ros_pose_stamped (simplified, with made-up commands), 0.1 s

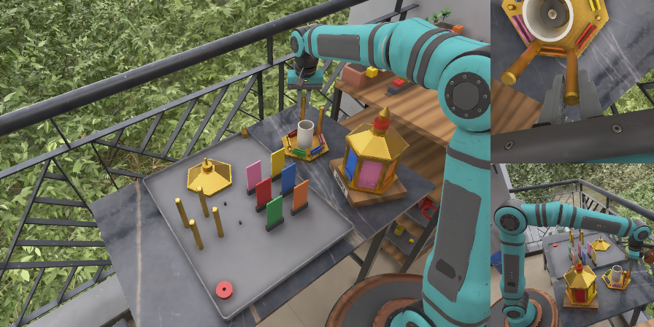R 764 -25 852, 0 0 -100, 51 86 0, 15. Camera 5 480 1479, 67 -24 -71, -40 -91 -8
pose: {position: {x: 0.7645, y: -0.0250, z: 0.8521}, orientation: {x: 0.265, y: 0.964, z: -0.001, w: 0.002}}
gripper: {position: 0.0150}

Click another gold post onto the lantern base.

pose: {position: {x: 0.7645, y: -0.0245, z: 0.8499}, orientation: {x: 0.265, y: 0.964, z: -0.002, w: 0.002}}
gripper: {position: 0.0000}
